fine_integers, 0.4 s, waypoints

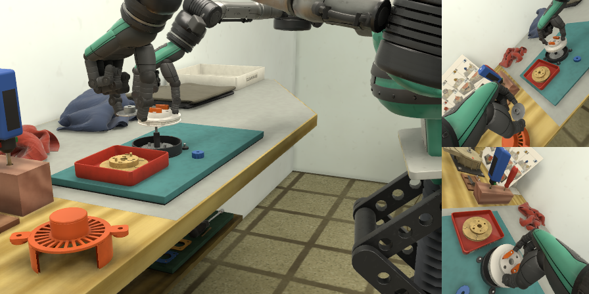R 562 21 111, 0 3 -100, 93 36 1, 37, tips 15 6 125, 15 70 126, 7 45 62, -10 43 56, -22 42 51. L 479 325 179, 0 1 -100, -90 43 1, 21, tips 15 -21 124, 15 -71 125, 6 -43 71, -10 -41 63, -21 -40 57. Base. Camera 170 1009 339, 24 -93 -28, -97 -24 -2
56214,2123,11066,-17708,-25692,-340,3651,1529,593,12451,1544,6980,12586,669,4509,6238,-993,4330,5610,-2180,4159,5071,47944,32515,17853,-16680,26560,171,2118,1516,-2106,12431,1511,-7117,12520,604,-4329,7121,-973,-4098,6318,-2124,-3960,5718,0,0,0

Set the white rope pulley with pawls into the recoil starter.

56885,2284,11153,-17844,-25648,-463,2132,1605,1783,12445,1651,5926,12308,671,4515,6234,-1004,4353,5605,-2142,4160,5062,47929,32539,17854,-16682,26560,166,636,1534,-2390,12379,1530,-6781,12465,597,-4329,7156,-979,-4061,6343,-2055,-3975,5712,-1,20,0
